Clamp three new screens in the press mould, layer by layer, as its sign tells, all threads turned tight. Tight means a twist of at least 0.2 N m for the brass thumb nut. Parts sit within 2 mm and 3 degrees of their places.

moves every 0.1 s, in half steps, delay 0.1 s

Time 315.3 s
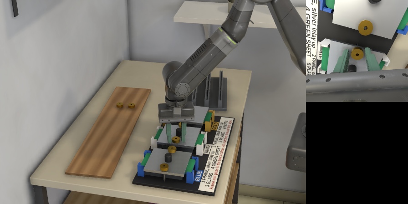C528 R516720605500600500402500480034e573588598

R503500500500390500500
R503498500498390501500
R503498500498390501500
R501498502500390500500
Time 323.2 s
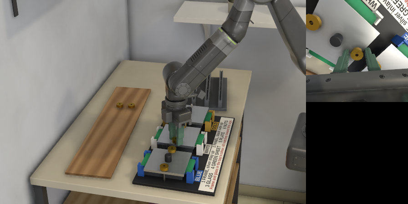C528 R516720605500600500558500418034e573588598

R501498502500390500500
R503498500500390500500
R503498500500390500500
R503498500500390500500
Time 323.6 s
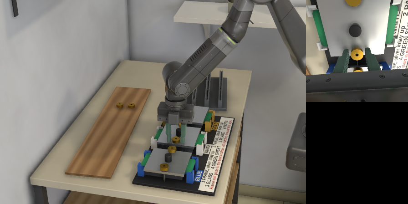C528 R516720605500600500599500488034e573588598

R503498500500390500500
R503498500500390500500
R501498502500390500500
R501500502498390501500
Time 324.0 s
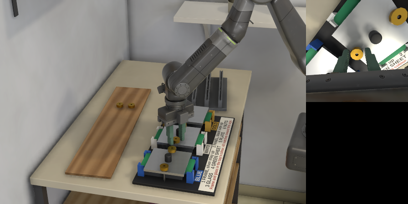C528 R516720605501600500576499565034e573588598

R503500500498390501500
R504498502500398500466
R503496500500436500500
hold
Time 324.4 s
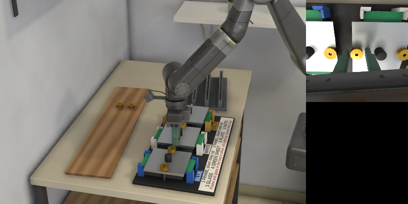C528 R516720605501600500510500600034e572588598

hold
hold
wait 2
R501500502500546500500
R501500502500592500500
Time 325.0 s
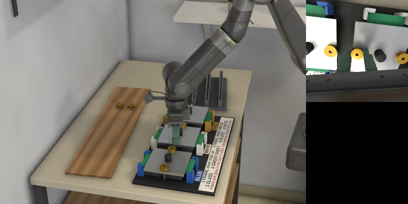C528 R516720605500600500506500600026e573588598

R501500502500608500500
R501500502500610500500
R501500502500610500500
R503500503500610500500
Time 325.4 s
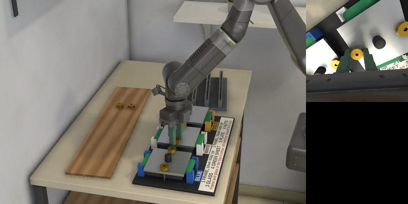C528 R516720605500600500573500569026e572588598

R503500503500610500500
R503500503500612500500
R504500502500612500500
R504500502500610500500
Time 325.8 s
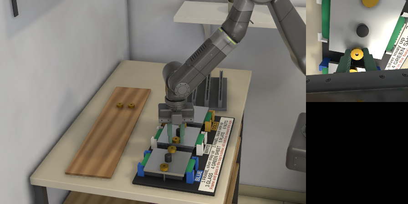C528 R516720605500600500600500492026e573588598

R504500502500610500500
R504500502500610500500
R504500502500610500500
R504500502500610500500
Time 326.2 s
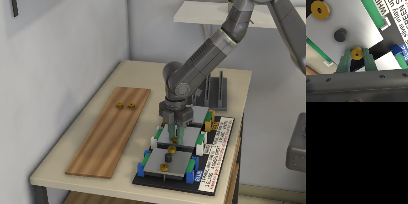C528 R516720605500600500561500421026e573588598

R504500502500610500500
R504500502500610500500
R504500502500610500500
R504500502500610500500
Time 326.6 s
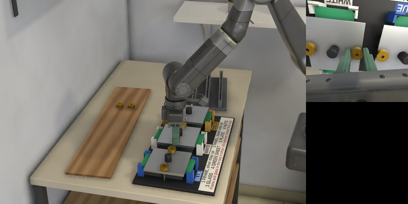C528 R516720605500600500483500402026e573588598

R504500502500610500500
R504500502500610500500
R504500502500610500500
R504500502500610500500
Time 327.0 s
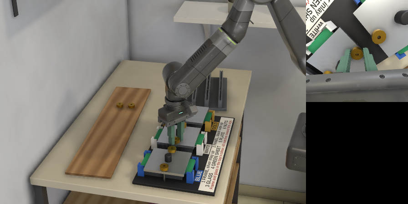C528 R516720605500600500416500446026e573588598

R503500500500612500500
R503500500500612500500
R503500500500610500500
R503500500500610500500
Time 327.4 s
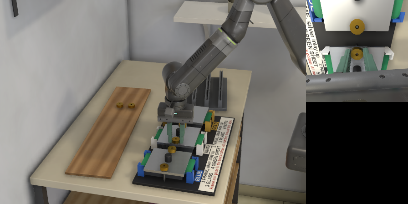C528 R516720605500600500404500527026e572588598

R503500500500610500500
R503500500500602500510
R503500500500564500508
R503500500500524500500
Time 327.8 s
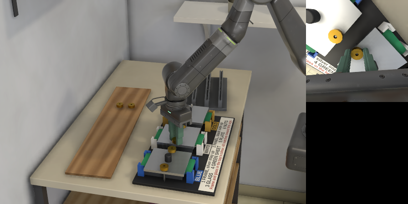C528 R516720605501600500453500588026e572588598

hold
R501498502
hold
hold
hold
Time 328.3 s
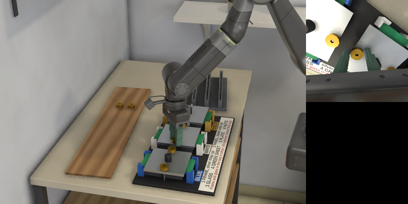C528 R516720605501600500462500593034e572588598

hold
R503498500498454501500
R503498500498408501500
R503498500500392500500
R503498500501390502500
